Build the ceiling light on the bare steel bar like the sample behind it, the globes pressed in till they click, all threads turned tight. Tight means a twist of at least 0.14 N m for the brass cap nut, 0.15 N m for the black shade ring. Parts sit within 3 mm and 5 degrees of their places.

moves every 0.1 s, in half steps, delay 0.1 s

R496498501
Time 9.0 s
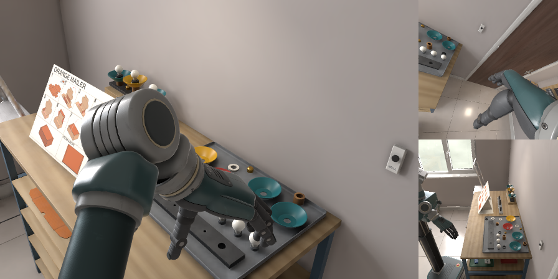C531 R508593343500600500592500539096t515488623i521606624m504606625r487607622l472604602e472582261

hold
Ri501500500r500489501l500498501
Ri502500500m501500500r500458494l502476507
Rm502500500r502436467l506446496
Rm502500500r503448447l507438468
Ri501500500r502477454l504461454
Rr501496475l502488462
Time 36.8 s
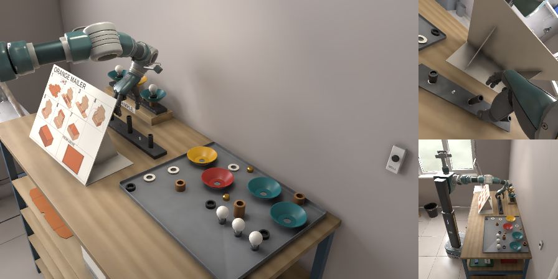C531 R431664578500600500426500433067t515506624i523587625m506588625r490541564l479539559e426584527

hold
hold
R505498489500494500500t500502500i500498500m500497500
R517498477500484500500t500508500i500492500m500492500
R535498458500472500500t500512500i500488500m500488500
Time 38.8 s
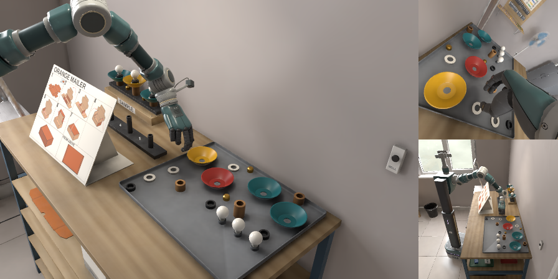C531 R488668520499600500563501423027t515526625i524568625m506568625r490541566l479539560e426558505

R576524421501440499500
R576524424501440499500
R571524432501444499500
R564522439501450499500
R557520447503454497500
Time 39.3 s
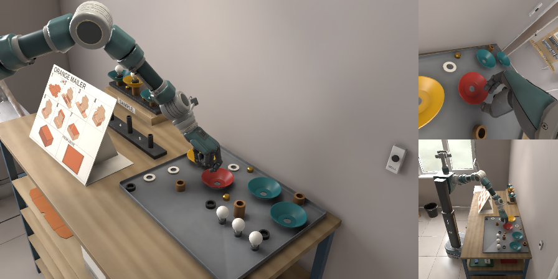C531 R508674499499600500594501467028t515525624i524568625m506568625r490541566l479539560e429564492

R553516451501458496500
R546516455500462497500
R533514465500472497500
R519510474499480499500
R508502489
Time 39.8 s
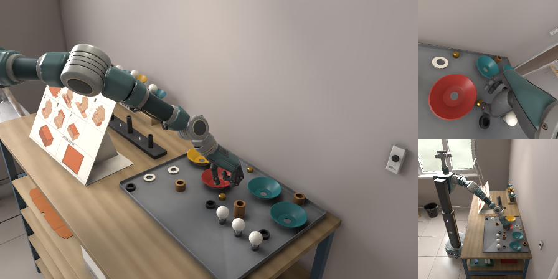C531 R522679486499600500600500501028t515525624i524568625m506568625r490541566l479539560e430584465

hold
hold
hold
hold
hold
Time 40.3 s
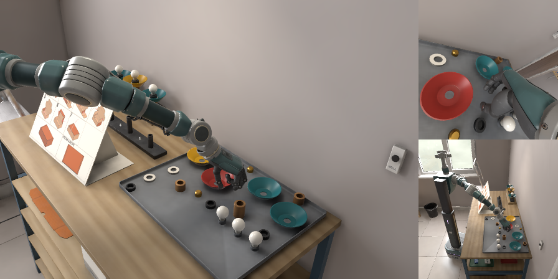C531 R523680484500600499600500505028t515525624i524568625m506568625r490541566l479539560e430588463

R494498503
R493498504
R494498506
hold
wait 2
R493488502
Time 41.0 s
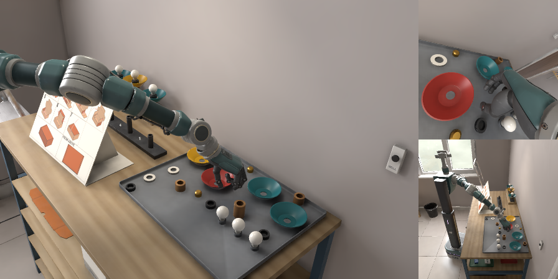C531 R523680485500600499600500506028t515525624i524568625m506568625r490541566l479539560e430588463

R490482502501504499500
R480484503500520500500
R468492508500538500500
R456496511500552500500
R449498509500560500500
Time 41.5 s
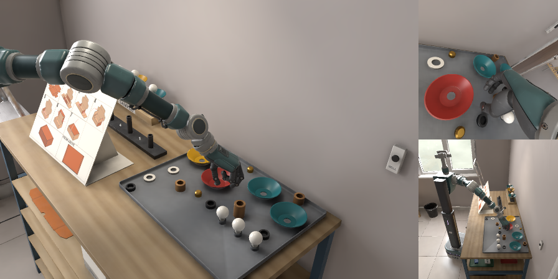C531 R520677485500600500600500492028t515525624i524568625m506568625r490541566l479539560e431578470

R445500505500568500500
R442500505500574500500
R441502507500574500500
R444504509500570500500
R455508509499556501500
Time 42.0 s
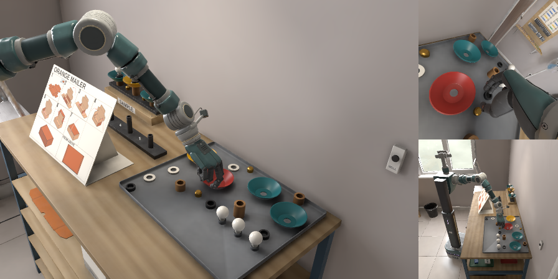C531 R507678488500600500577500437028t515525624i524568625m506568625r490541566l479539560e430568496

R470510508499538501500
R485508505500520500500
hold
hold
hold
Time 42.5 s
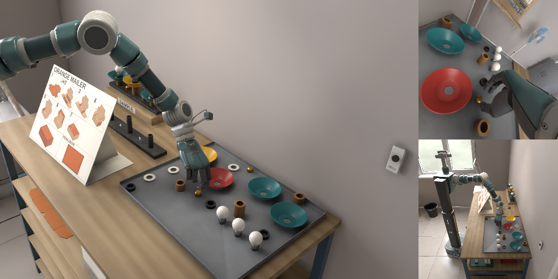C531 R501680489500600500555500416028t515525624i524568625m506568625r490541566l479539560e431569501

hold
R497508500
R500522497
R499538499
R497546500e510548504
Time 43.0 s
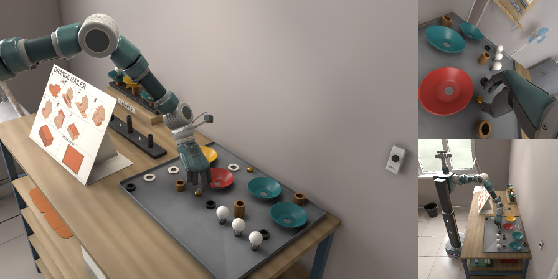C531 R501683488500600500555500416028t515525624i524568625m506568625r490541566l479539560e431571501

R497536503e512542470
R496524501500500500500t500503500i500497500m500497500e512536442
R496510496500500500500t500506500i500495500m500495500e508526455
Ri500495500e504516482
Rt500506500i500495500m500495500
